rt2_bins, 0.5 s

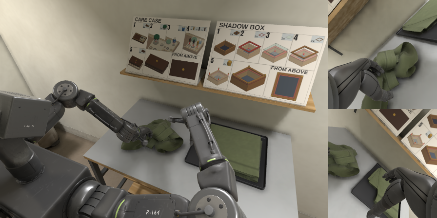R 464 -351 245, 0 0 -100, 100 0 0, 81, tips 13 -10 103, 18 89 104, 3 90 105, -11 90 102, -24 88 86. L 494 -100 79, 13 0 -99, -99 3 -13, 50, tips 13 -9 105, 18 -71 105, 4 -73 105, -10 -74 102, -23 -75 92. Base. Camera -68 -469 782, 72 34 -60, 40 -91 -3

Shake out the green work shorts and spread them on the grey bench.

0 128 128 128 128 128 128 0 128 128 128 128 128 128 128 128 128 128 128 128 128 128 128 144 129 97 128 141 101 89 128 131 128 128 127 128 128 129 128 128 129 128 128 130 128 128 128 128
